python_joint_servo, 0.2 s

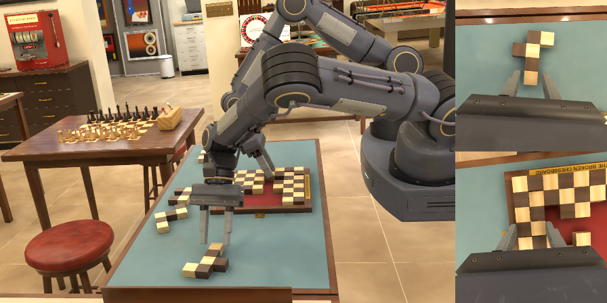R joints -14 57 -10 89 -8 60 16, 431 -127 35, -39 0 -92, 1 100 0, 54. L joints 21 63 35 91 89 -78 140, 529 267 34, 7 49 -87, 99 -15 0, 41. Torso joints 541. Base. Camera 325 1136 550, 17 -93 -33, -99 -14 -10
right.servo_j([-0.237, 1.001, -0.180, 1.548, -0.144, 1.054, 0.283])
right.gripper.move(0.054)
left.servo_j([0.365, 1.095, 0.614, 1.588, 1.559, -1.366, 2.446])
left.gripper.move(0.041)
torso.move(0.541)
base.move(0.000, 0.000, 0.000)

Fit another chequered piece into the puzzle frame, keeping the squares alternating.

right.servo_j([-0.235, 1.005, -0.181, 1.554, -0.147, 1.037, 0.283])
right.gripper.move(0.069)
left.servo_j([0.365, 1.109, 0.606, 1.583, 1.550, -1.357, 2.452])
left.gripper.move(0.023)
